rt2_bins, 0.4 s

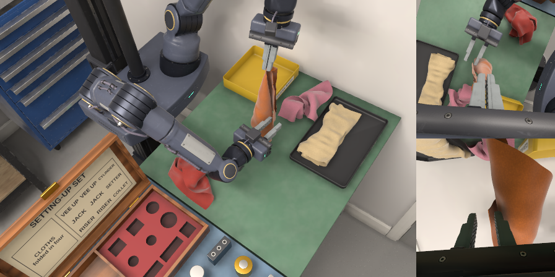R 553 34 151, 11 99 -9, -99 11 1, 26. L 520 43 377, 0 -26 -97, -97 -25 7, 2. Camera 889 -548 1091, -41 38 -83, 78 62 -10

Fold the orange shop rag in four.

0 128 132 128 128 128 128 195 128 128 128 128 128 128 255
